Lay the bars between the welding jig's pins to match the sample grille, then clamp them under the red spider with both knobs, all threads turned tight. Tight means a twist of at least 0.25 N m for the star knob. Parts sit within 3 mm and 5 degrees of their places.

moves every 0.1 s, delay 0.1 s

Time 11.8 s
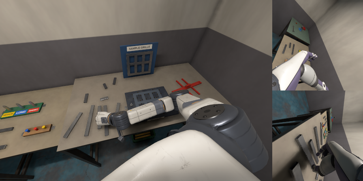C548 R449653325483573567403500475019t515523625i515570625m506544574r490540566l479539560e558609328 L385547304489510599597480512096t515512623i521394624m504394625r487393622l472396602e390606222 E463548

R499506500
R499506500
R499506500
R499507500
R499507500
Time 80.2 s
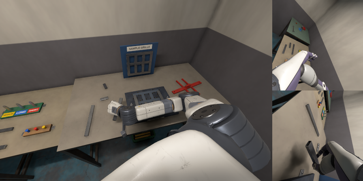C548 R472643339513573567402500519009t515529624i516562626m507544566r490540559l479540553e569608325 L385547304489510599597480512096t515512623i521394624m504394625r487393622l472396602e390606222 E463548

R527490514500520500500m500500497l500501498
R528495514500520499500m500501498
R529498515501521499500t501512497i502488496m500501498r499501499l500501499
R529499515501520500500t501511497i502490497
R528500514500520500500t501509497r499501499
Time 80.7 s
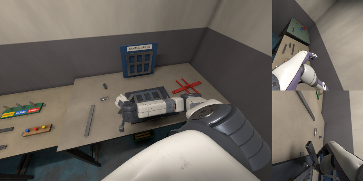C548 R486640346535573559414499551009t515529624i516562626m507545563r490542556l478542551e571609323 L385547304489510599597480512096t515512623i521394624m504394625r487393622l472396602e390606222 E463548

R529500514500520499500t501509498i501491498r500502499
R528500515500520499500i501492498e503498500
R529500515500520500500t501510498i501490497r500501500
R529500515500520500500t500509498i501491497
R529500515500520499500
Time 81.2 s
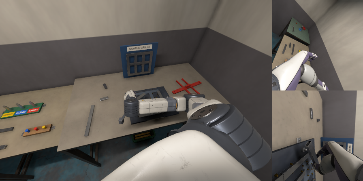C548 R501640352552574543437500577010t515529625i515562626m507545562r490543556l478542551e574608322 L385547304489510599597480512096t515512623i521394624m504394625r487393622l472396602e390606222 E463548

R529500516501520499500t500508498i501493498m500500501
R529500516501520500500r500499501l500500501
R529503515500519500500i501492498
R529506515500518500500t500509498
R527511514500516500500
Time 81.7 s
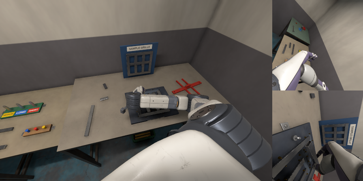C548 R516641359564573524465500594010t515529624i515563626m507545563r490542557l478542552e577608321 L385547304489510599597480512096t515512623i521394624m504394625r487393622l472396602e390606222 E463548

R523517511500512499500e507498497
R516520507500507499500t501508498
R508517504t501507498
R502512501i501492498m500500501
hold
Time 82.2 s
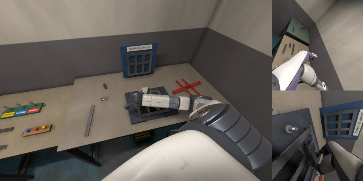C548 R523649363567573516477500597010t515529624i515563626m507545563r490542557l478542552e579608319 L385547304489510599597480512096t515512623i521394624m504394625r487393622l472396602e390606222 E463548

hold
R500500500t500509498i501490497
Ri502490497m499500500r500501499l501500499
Rm500500499
R500500499500499500500t500510498l500500499
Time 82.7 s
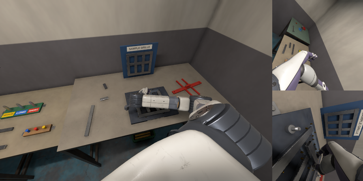C548 R523650362567573516476500597010t515529624i515562626m507545564r490543557l478542552e579608319 L385547304489510599597480512096t515512623i521394624m504394625r487393622l472396602e390606222 E463548

R501502499i501490497
R501504499500499500500
R501505500
R500506500t501509498i501492498
R500506500t501508498
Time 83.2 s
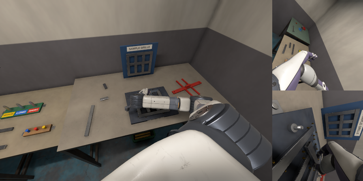C548 R523652362566573517475500597010t514529625i515562625m507545563r490543556l478542551e579608318 L385547304489510599597480512096t515512623i521394624m504394625r487393622l472396602e390606222 E463548

R500506499
R500505499t500507498i501493498m499500501r500500501l501500501
R500506499r500499501
R500506499t502506499m500500502r500499502
R500505499t503507498i501490497
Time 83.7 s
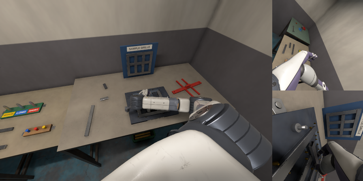C548 R524654362567573517475500597009t512530624i515564626m506545564r490542557l478542552e579609318 L385547304489510599597480512096t515512623i521394624m504394625r487393622l472396602e390606222 E463548

R500504499t504508498i502488497m501500500r499500500
Rt504509498m500500499r500501499
R500500500500500500500t504511498i502487496r500501498l500500499
Rt505511498i502486496m499500499
hold
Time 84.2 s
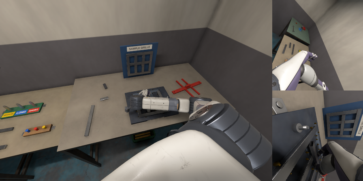C548 R523654362567572517475499597009t513530624i515563626m507545564r490543557l478542551e579609318 L385547304489510599597480512096t515512623i521394624m504394625r487393622l472396602e390606222 E463548

Ri502487496
hold
hold
hold
R500502498499499501500t504509498i502490497
Rt504508498i501491498
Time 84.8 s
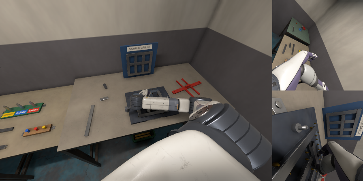C548 R523654362566573517475499597009t514529624i515563626m506545563r490543556l478542551e579609318 L385547304489510599597480512096t515512623i521394624m504394625r487393622l472396602e390606222 E463548

R500504497i501492498
R500505498t504507499
Rt504506499i501492498m500500501r500500501l501500501
R500504499t504505499
Rt502505499i501492498m500500502r500499502
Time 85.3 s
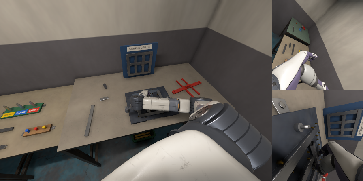C548 R523655362566573517475500597010t515530625i515564626m506544564r490543557l479542552e580609318 L385547304489510599597480512096t515512623i521394624m504394625r487393622l472396602e390606222 E463548

Ri501493498m500500502l500499501
Rt502504499m500500502l500499502
R500500500m500500502r500500501
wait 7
Rt501504499
R500500499500499501500t500502500i500497500
R500495499t500499500i500501500
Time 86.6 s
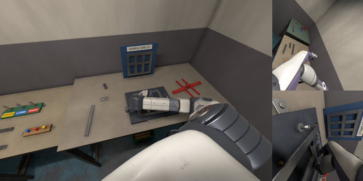C548 R523655362566573518474500597010t515529624i515564626m506544567r490542559l478541554e580609317 L385547304489510599597480512096t515512623i521394624m504394625r487393622l472396602e390606222 E463548

R499487500
R494475503500499500500t500497500i500503500
R487468506500496500500t500495500i500505500
R476470510500490499500t500494500i500508500m500499503r500499503l500499502
R468479513501485499500m500498504r500499505l500499504
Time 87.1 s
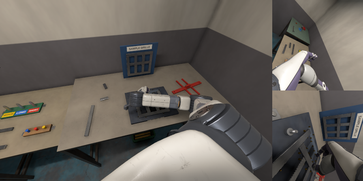C548 R518644364564574522468500595018t515524625i515569626m506544567r490542560l478540554e578607321 L385547304489510599597480512096t515512623i521394624m504394625r487393622l472396602e390606222 E463548

R465488514501481500500m500499504
R466494514501480500500m500499503r500499503l501499503
R468499513500480500500m500501504r500500502l500500502
R468500513501480500500m500500502r500500502
R468500513501480500500m500501502r500500501l500500501
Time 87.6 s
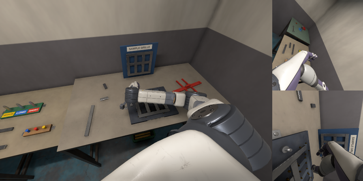C548 R501641371554573542439499579021t515522625i515573626m506543573r490541565l478539559e573606325 L385547304489510599597480513096t515512623i521394624m504394625r487393622l472396602e390606222 E463548

R469500513501480500500e496493508
R469500513501480500500e496492509
R470501514501480500500
R469501514501480500500
R470500514500480500500
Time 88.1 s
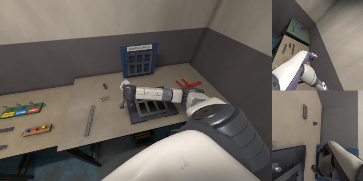C548 R485641379537571559416499554022t515522625i515573626m506543574r490541566l478539559e570603329 L385547304489510599597480513096t515512623i521394624m504394625r487393622l472396602e390606222 E463548

R470500513500480500500
R470500514501480500500
R469500514501480501500
R469500514501480501500
R469500514500480500500
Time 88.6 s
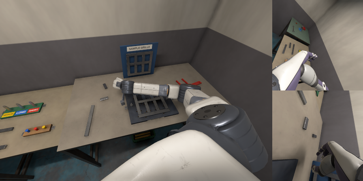C548 R469641386516571569403499523022t515522625i515573626m506543574r490541566l478539559e566600332 L385547304489510599597480513096t515512623i521394624m504394625r487393622l472396602e390606222 E463548

R470500514500480500500
R469500515500480500500
R470501515501480500500
R469500515501480500500
R470501514501480500500
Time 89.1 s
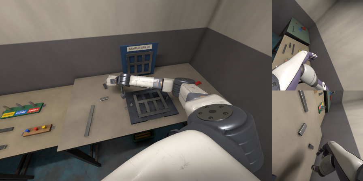C548 R453641393492570571401500489022t515522625i515573626m506543574r490541566l478539559e558594339 L385547304489510599597480513096t515512623i521394624m504394625r487393622l472396602e390606222 E463548

R472500513500481500500
R475502512500483500500
R477503512500485500500
R478506512501487500500
R478508513501489500500e469505499
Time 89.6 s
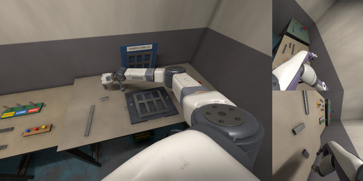C548 R439642399473569567407501462022t515522625i515573626m506543574r490541566l478539559e544582345 L385547304489510599597480513096t515512623i521394624m504394625r487393622l472396602e390606222 E463548

R478513510500490500500e469524490
R481521507500491500500
R487524505500494500500
R494521503
R498514501
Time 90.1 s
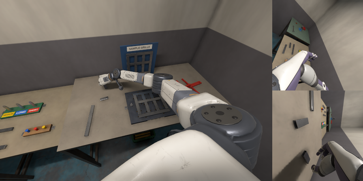C548 R431651403465569563413500452022t515522625i515573626m506543574r490541566l478539559e531593340 L385547304489510599597480513096t515512623i521394624m504394625r487393622l472396602e390606222 E463548

hold
R500502499
hold
hold
R501504500500499500500
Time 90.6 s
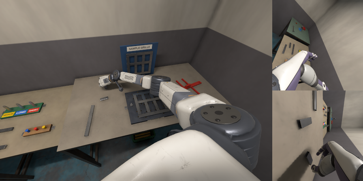C548 R431653403465569564413501451022t515522625i515573626m506543574r490541566l478539559e530594339 L385547304489510599597480512096t515512623i521394624m504394625r487393622l472396602e390606222 E463548

R502508500500499501500
R502513499500499501500
R500514499501499501500
R500513500
R500509500
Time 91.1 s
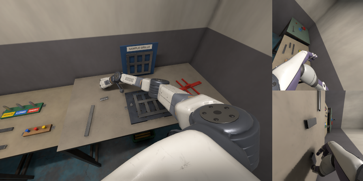C548 R431658403463568563413500450022t515522625i515573626m506543574r490541566l478539559e528598337 L385547304489510599597480513096t515512623i521394624m504394625r487393622l472396602e390606222 E463548

R500505500
hold
Ri500499500
Rt500505500i500493500
hold
Rt500505500i500492500
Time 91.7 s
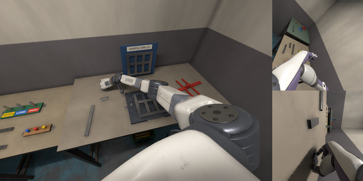C548 R431659403463568563413500450019t514523625i515571626m506543574r490541566l478539559e527598336 L385547304489510599597480512096t515512623i521394624m504394625r487393622l472396602e390606222 E463548

Rt501505500i501492499
Rt501505500
hold
Rt501503499i501495499
Rt501508497i501489497m500500498r500500498l501500498
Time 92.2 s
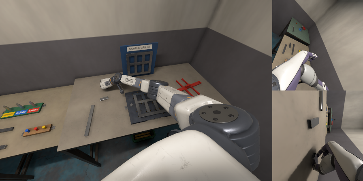C548 R431659403463568563413500450010t515528625i515564626m506543574r490541566l478539559e527598336 L385547304489510599597480512096t515512623i521394624m504394625r487393622l472396602e390606222 E463548

R500500500t501513496i502484495m500500497r500500497
R500494500t501513496m500500497l501500497
R501485500t501509498i502490497m500500497r500500497
R503470500t501506499i501494499m500500497r500500497l501500497
R509461497500501500500m500500497e529475517
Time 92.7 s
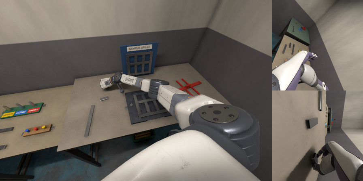C548 R432656402464568563413500450009t515529624i516562625m507544570r490540562l479539556e531596338 L385547304489510599597480512096t515512623i521394624m504394625r487393622l472396602e390606222 E463548

R523459491500503500500m500500497r500500497l500500498
R538468484500504500500m500500497r499501498l500501499
R551480479499505500500t500506499
R555491477499505500500l500501499
R556498476499506500500i501493498m500501499r500501499l500501499
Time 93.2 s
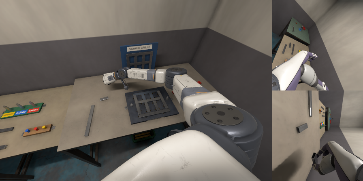C548 R448641397468568566410500455010t515528624i516562626m507544566r490541559l479540554e558583344 L385547304490510599597480512096t515512623i521394624m504394625r487393622l472396602e390606222 E463548

R556500475499506500500t501507498
R556500476499506501500r500501499
R557500476500506500500m500500499
R556500477500506500500t501508498r500501499l500500499
R556500477500506500500t501509498i501492497m500500499l500501499
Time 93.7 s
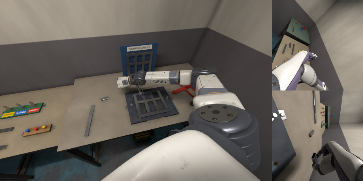C548 R476641385474568568406500465010t515528624i516562626m507545565r490542558l479541553e586579334 L385547304490510599597480512096t515512623i521394624m504394625r487393622l472396602e390606222 E463548

R556500478500506500500t500510498i501491497m500500498r500501498
R555501478500505500500t500509498i501492497l500501499
R547503481500504500500t501512497i502489497
R538506484500504500500t501513496i502487496e522479483
R533509486t501510497i501491497e516481487
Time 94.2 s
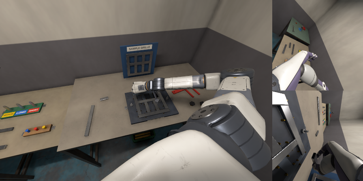C548 R502641375480568571404500473010t515529624i516562625m507545563r490543556l478542551e604569322 L385547304490510599597480512096t515512623i521394624m504394625r487393622l472396602e390606222 E463548

R528515488499502500500t500506499i500494499
R523522490499502499500m500500501r500500501l501499501
R515522494t501506499i501494498m500500502r500499501
R508518498t501505499
R502511500t501504499i501495498m500500502r500499501l500500501
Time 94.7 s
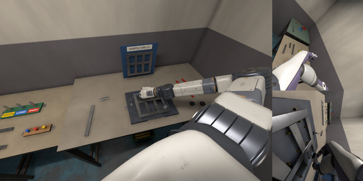C548 R513649370483568571403500476010t515529624i515562626m507544564r490542557l479541552e608569317 L385547304489510599597480512096t515512623i521394624m504394625r487393622l472396602e390606222 E463548

Rt500505499m500500502r500500502
Rt500506499i501494499
Rr500500501
hold
Rt500506498m500500499r500500499
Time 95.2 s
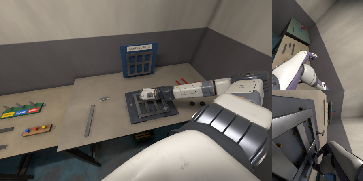C548 R514651370483568571403500476010t515528625i516562626m507544566r490542559l478541553e608570317 L385547304489510599597480512096t515512623i521394624m504394625r487393622l472396602e390606222 E463548

R500501500500501500500
R499503500500502500500t500505499i500495499m499500500
R499505500r500500501l501499501
R500505500i501494498m500500501
R501505500i501494498
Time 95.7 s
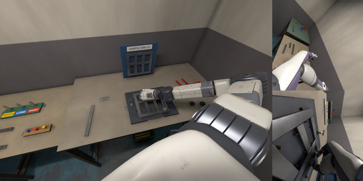C548 R514652370484568571403500478010t515528624i515563626m506544566r490542559l479541553e607572316 L385547304489510599597480512096t515512623i521394624m504394625r487393622l472396602e390606222 E463548

R500505499i501495499
R500505499m500500501
R500505499
R500504499
Rt500504499
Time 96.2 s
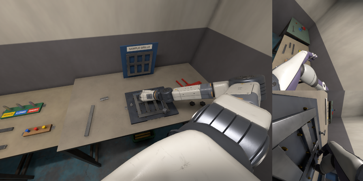C548 R514655370484569571403500478010t515528625i516563626m507544567r490542559l479540554e607575316 L385547304489510599597480512096t515512623i521394624m504394625r487393622l472396602e390606222 E463548

Rm500500501r500499501l500500501
R501500500
hold
hold
Rt501504499i500497499
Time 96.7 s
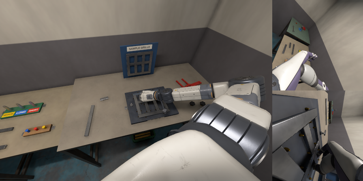C548 R514655370484568571403500478010t515528625i516562626m507544568r490541560l479540555e607575316 L385547304489510599597480512096t515512623i521394624m504394625r487393622l472396602e390606222 E463548

R500499500t500501500i500499500
R500493500t500499500i500501500
R499485500i500501500
R493474500500502500500t500497500i500503500
R485468499500506501500t500495500i500506500
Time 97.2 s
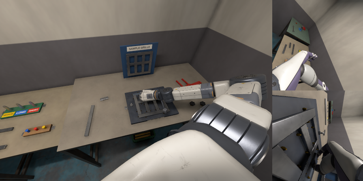C548 R514651370484569571402500478012t515527625i516564626m507544568r490541560l479540555e607570317 L385547304489510599597480512096t515512623i521394624m504394625r487393622l472396602e390606222 E463548

R474471500500512501500t500494500i499509500m500500502r500500502l500500502
R466479500500517500500
R460489499500519500500
R461495499500519500500m500500502r500500502l500500502
R461499499500520500500i500500499
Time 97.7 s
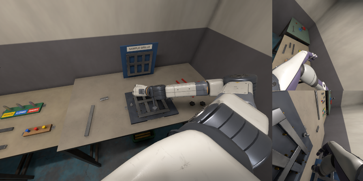C548 R500641370501568573400499502023t514521625i515573626m507544570r490541562l478540557e599585320 L385547304489510599597480513096t515512623i521394624m504394625r487393622l472396602e390606222 E463548

R462499500500520500500m499500502r500500502
R462500500500520500500m499500502r499500502l500500501
R463500501500520500500m500500502
R463500501500520500500m500500502
R462500501500520500500r500499501l501499501
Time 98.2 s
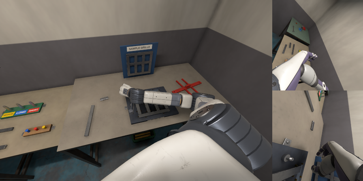C548 R482640369525569568406499535023t514521625i515573625m506544573r490541565l478540559e571611320 L385547304489510599597480513096t515512623i521394624m504394625r487393622l472396602e390606222 E463548

R461500500500520500500i500499500
R461500501500520500500m500500501
R462499501500520500500
R462500501500520500500t501501500e433504496
R462500501500520500500e434498496
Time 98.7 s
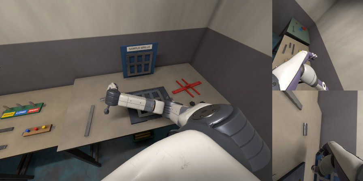C548 R464640369546570555424499565023t514521625i515573625m506544574r490540566l479539559e538620318 L385547304489510599597480513096t515512623i521394624m504394625r487393622l472396602e390606222 E463548

R462500502500520500500e435492494
R463501501500520500500
R463503502500520500500
R464508502500519500500
R465513501500517501500e443472491
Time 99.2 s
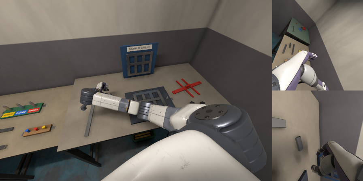C548 R446641369562570536450500587022t515521625i515573625m506544574r490540566l479539559e506614314 L385547304489510599597480513096t515512623i521394624m504394625r487393622l472396602e390606222 E463548

R472520500500513501500e455471495
R480524501500509500500e466474497
R491523502e480484498
R497518501e491493498
R501510501500500501500e499498500
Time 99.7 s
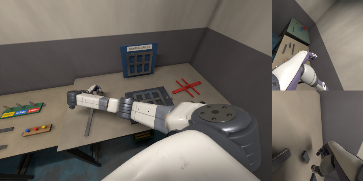C548 R435650369568569524466500594022t515521625i515573625m506544574r490540566l479539559e490603311 L385547304489510599597480513096t515512623i521394624m504394625r487393622l472396602e390606222 E463548

Re501501500
hold
hold
R500500500
R500502499
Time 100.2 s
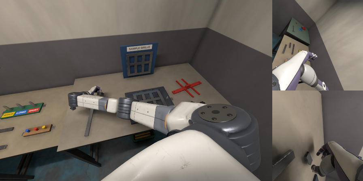C548 R436652369567570525466500594022t515521625i515573625m506544574r490540566l479539559e490603311 L385547304489510599597480512096t515512623i521394624m504394625r487393622l472396602e390606222 E463548

R500506499
R500511499e498498501
R499514499499499500500e498496502
R500514500e498496502
R500512500e497497500
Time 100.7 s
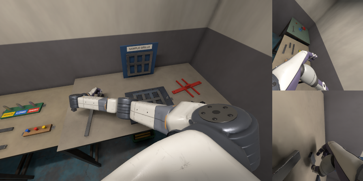C548 R435657369567570524465501594022t515521625i515573625m506544574r490540566l479539559e489602311 L385547304489510599597480513096t515512623i521394624m504394625r487393622l472396602e390606222 E463548

R500508500e498498500
hold
hold
hold
Rt500505500i500489500
hold
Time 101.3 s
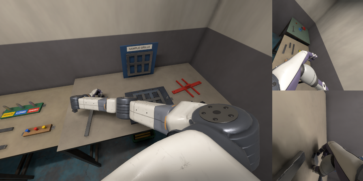C548 R435659369567570524465500594021t514522625i515571625m506544574r490540566l479539559e489602311 L385547304489510599597480512096t515512623i521394624m504394625r487393622l472396602e390606222 E463548

Rt500505500i500495500
Rt501505500i501496500
Rt500505500
Rt500505500
Rt501505498i501494498m500500499
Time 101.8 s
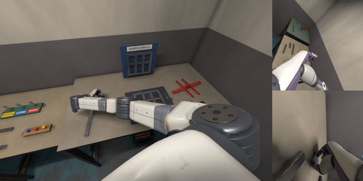C548 R435659369567570525465500594010t515529625i515564626m506544574r490540566l479539559e489602312 L385547304489510599597480512096t515512623i521394624m504394625r487393622l472396602e390606222 E463548

Rt501509497i501489496m500500497r500500497l500500498
R500497500t501510497i502487496l501500497
R500490500i502489497m500500497r500500497e504496508
R502478500500499500500i501491498m500500497r500500497l501501497e511497514
R506466501500498500500t501506499i501495499m500500497r500500497
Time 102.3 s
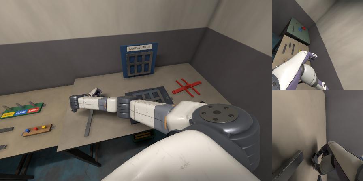C548 R436655369567570525465500594009t515529624i516562625m506544570r490540562l479539556e491601314 L385547304489510599597480512096t515512623i521394624m504394625r487393622l472396602e390606222 E463548

R515463500500494500500m500500497l500500498
R526467501500489500500t501507498i501493498m500500497r500501497l500500498
R536475501500485500500t501509497i501491497m500500497l500500498
R542484501500482500500t501511497i501490497m500500497r500501497l500501498
R546492500500480499500t501512497i501488497m500500497r500501498l500501498
